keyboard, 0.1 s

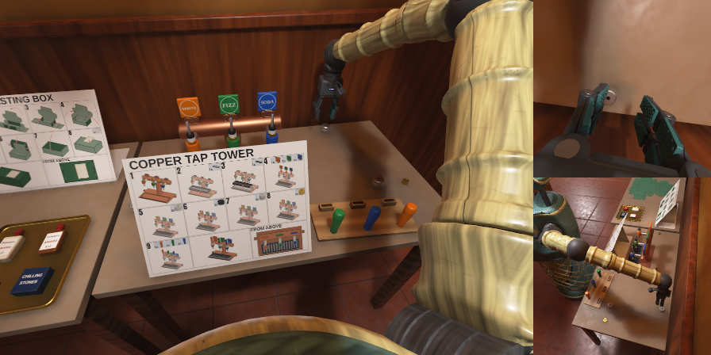R 235 495 897, -1 100 5, -100 -1 -3, 53. Base. Camera 1322, 0 69 72, 100 0 0

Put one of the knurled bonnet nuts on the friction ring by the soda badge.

> d5 f9 w6 k1 e1
